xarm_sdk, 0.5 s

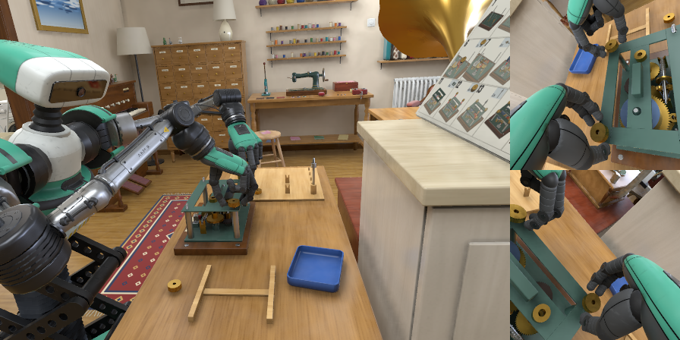R 575 -94 122, -1 1 -100, 95 30 0, 31, tips 15 24 124, 24 70 125, 6 70 125, -10 40 66, -21 39 60. L 579 76 121, -1 0 -100, -52 85 0, 31, tips 15 -24 125, 24 -70 125, 6 -70 125, -10 -40 66, -21 -39 60. Base. Camera 690 -790 435, -8 94 -33, 100 7 -6
right.set_servo_cartesian([575.3, -93.5, 121.5, -179.7, -0.6, 107.6])
right.set_gripper_position(275)
right.move_thumb(15.2, 23.7, 123.9)
right.move_index(23.5, 69.6, 125.4)
right.move_middle(6.4, 69.8, 125.1)
right.move_ring(-10.1, 39.9, 66.3)
right.move_little(-21.3, 39.1, 59.8)
left.set_servo_cartesian([579.0, 76.1, 121.2, 179.8, -0.5, -148.7])
left.set_gripper_position(277)
left.move_thumb(14.9, -23.5, 124.7)
left.move_index(23.8, -69.8, 125.3)
left.move_middle(6.4, -69.8, 125.2)
left.move_ring(-9.7, -40.4, 66.0)
left.move_little(-21.2, -39.1, 59.7)
base.move(0.0, 0.0, 0.0)

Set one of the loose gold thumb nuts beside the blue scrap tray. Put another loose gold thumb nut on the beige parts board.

right.set_servo_cartesian([575.4, -93.7, 121.2, -179.7, -0.6, 107.6])
right.set_gripper_position(184)
right.move_thumb(15.2, 27.7, 123.9)
right.move_index(23.6, 62.5, 125.5)
right.move_middle(6.4, 62.7, 125.2)
right.move_little(-21.0, 39.2, 59.1)
left.set_servo_cartesian([579.1, 77.3, 121.3, 179.8, -0.5, -148.7])
left.set_gripper_position(160)
left.move_thumb(15.0, -31.5, 124.7)
left.move_index(23.8, -62.7, 125.3)
left.move_middle(6.4, -62.7, 125.3)
left.move_ring(-10.5, -40.3, 66.0)
left.move_little(-20.6, -38.7, 59.8)
